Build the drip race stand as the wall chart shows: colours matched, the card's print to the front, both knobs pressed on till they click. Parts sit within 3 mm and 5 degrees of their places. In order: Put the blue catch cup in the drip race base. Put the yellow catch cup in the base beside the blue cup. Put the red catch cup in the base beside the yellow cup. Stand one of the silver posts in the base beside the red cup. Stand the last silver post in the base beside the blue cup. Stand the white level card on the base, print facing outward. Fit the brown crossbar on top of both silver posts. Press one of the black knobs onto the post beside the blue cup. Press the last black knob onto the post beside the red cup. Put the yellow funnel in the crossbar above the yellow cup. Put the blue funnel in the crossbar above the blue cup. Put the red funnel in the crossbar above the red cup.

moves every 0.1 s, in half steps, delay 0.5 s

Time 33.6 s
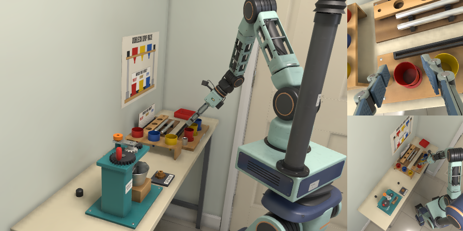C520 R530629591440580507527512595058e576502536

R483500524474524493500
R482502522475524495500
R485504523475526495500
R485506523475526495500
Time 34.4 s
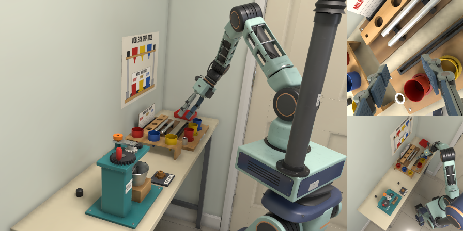C520 R523626602449586493563542565058e564511539

R485514523477526493500
R484516521477526493500
R484516521475524495500
R486516521473524496500
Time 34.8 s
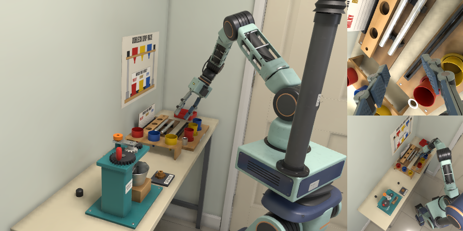C520 R520628606451586486574549546058e561517543

R486518521475526495500
R485518520475526495500
R485518520475524495500
R486520521475524495500
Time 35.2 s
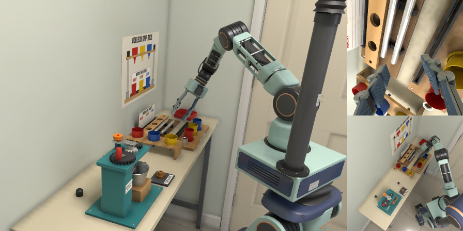C520 R516631611453585479583551522058e559527548

R485520520475524495500
R487516516481520495500
R492512512485514497500
R495506507492508499500
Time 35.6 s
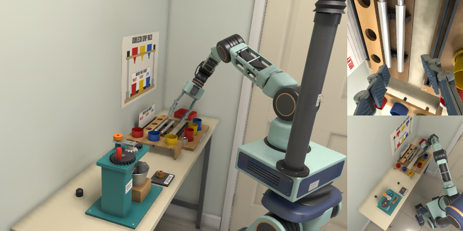C520 R513635616452582470587548492058e560543557

hold
hold
hold
R496506498501500502464
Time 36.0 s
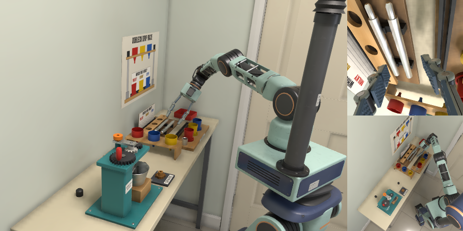C520 R510639619450579464587542473058e564557562

R493510495
R492512494
R492512494
R492512494
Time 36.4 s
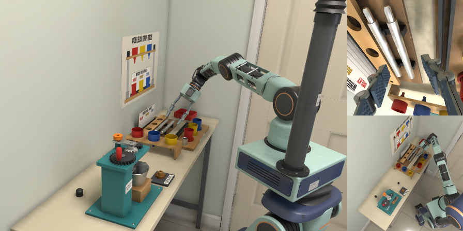C520 R510639619450579464586542471058e564558563

R491512495
R487520490
R483528488
R484524490
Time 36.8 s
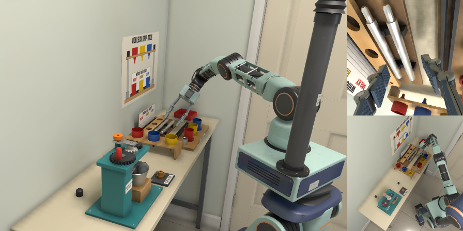C520 R508642618449579465586542471054e563558562

R491514495
R497506497
hold
R500500500
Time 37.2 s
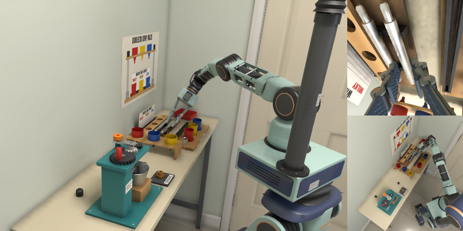C520 R506645617449578465586542471022e562559562

hold
R500500500501500502478
hold
hold
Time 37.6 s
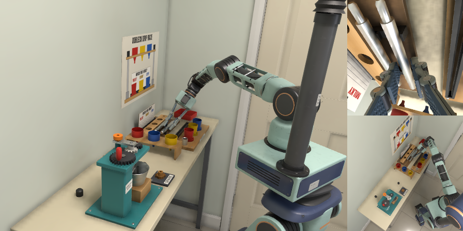C520 R504648615449579465586542471022e561561561

hold
R500496500
R503476497
R507454496503498500500
R510452490511492504500
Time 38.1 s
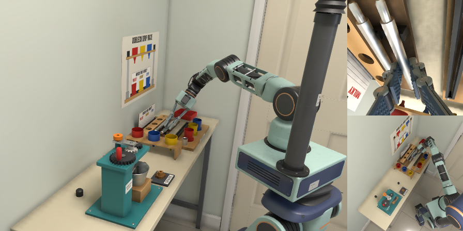C520 R504648615449578465585543471015e560560561

R513462481518486509500
R515470477520482512500
R514472476524478514500
R514476476526476513500
